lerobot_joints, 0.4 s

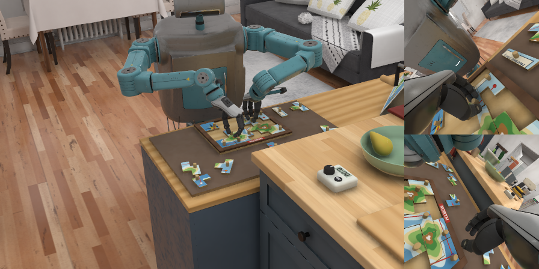R joints 104 20 -84 91 68 -64 35, 602 12 89, 0 0 -100, 77 64 0, 19, tips 15 30 124, 23 64 125, 7 63 125. L joints 106 35 -96 98 127 -91 -104, 429 133 43, 0 -4 -100, 97 25 -1, 15, tips 16 -31 124, 24 -60 125, 7 -61 125. Torso joints 151. Base. Camera 2191 -370 968, -87 15 -48, 20 98 -6
{"right_j1.pos": 104.3, "right_j2.pos": 20.3, "right_j3.pos": -83.9, "right_j4.pos": 91.3, "right_j5.pos": 68.1, "right_j6.pos": -64.1, "right_j7.pos": 34.5, "right_grip.pos": 19, "right_thumb_x.pos": 15.2, "right_thumb_y.pos": 29.7, "right_thumb_z.pos": 124.2, "right_index_x.pos": 23.5, "right_index_y.pos": 63.6, "right_index_z.pos": 125.1, "right_middle_x.pos": 6.7, "right_middle_y.pos": 63.0, "right_middle_z.pos": 125.4, "left_j1.pos": 106.4, "left_j2.pos": 34.7, "left_j3.pos": -95.5, "left_j4.pos": 98.2, "left_j5.pos": 126.5, "left_j6.pos": -91.1, "left_j7.pos": -103.9, "left_grip.pos": 15, "left_thumb_x.pos": 15.7, "left_thumb_y.pos": -31.0, "left_thumb_z.pos": 124.0, "left_index_x.pos": 23.9, "left_index_y.pos": -60.4, "left_index_z.pos": 125.0, "left_middle_x.pos": 6.6, "left_middle_y.pos": -60.9, "left_middle_z.pos": 125.2, "t1.pos": 151.0, "forward.pos": 0.0, "left.pos": 0.0, "turn_left.pos": 0.0}

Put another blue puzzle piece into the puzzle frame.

{"right_j1.pos": 104.3, "right_j2.pos": 20.3, "right_j3.pos": -83.9, "right_j4.pos": 91.3, "right_j5.pos": 68.1, "right_j6.pos": -64.1, "right_j7.pos": 34.6, "right_grip.pos": 20, "right_thumb_x.pos": 15.2, "right_thumb_y.pos": 30.0, "right_thumb_z.pos": 124.2, "right_index_x.pos": 23.5, "right_index_y.pos": 64.3, "right_index_z.pos": 125.0, "right_middle_x.pos": 6.7, "right_middle_y.pos": 63.1, "right_middle_z.pos": 125.4, "left_j1.pos": 107.0, "left_j2.pos": 34.9, "left_j3.pos": -95.0, "left_j4.pos": 98.5, "left_j5.pos": 127.2, "left_j6.pos": -91.7, "left_j7.pos": -103.4, "left_grip.pos": 18, "left_thumb_x.pos": 15.7, "left_thumb_y.pos": -28.6, "left_thumb_z.pos": 124.0, "left_index_x.pos": 23.9, "left_index_y.pos": -61.3, "left_index_z.pos": 125.1, "left_middle_x.pos": 6.6, "left_middle_y.pos": -62.4, "left_middle_z.pos": 125.2, "t1.pos": 151.0, "forward.pos": 0.0, "left.pos": 0.0, "turn_left.pos": 0.0}
